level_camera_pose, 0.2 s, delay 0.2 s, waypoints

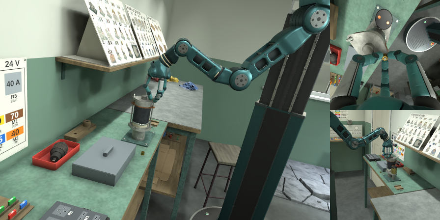R -2 249 915, -3 100 0, 98 3 -18, 14, tips 0 -15 152, 14 8 152, -13 7 152. Base. Camera 462, 6 31 95, 98 -18 0
R500562479497600500598503482014t500500500i500500500m500500500 B500500500

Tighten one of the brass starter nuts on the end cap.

R500562479496600501598504481000t500515493i484490491m518490489
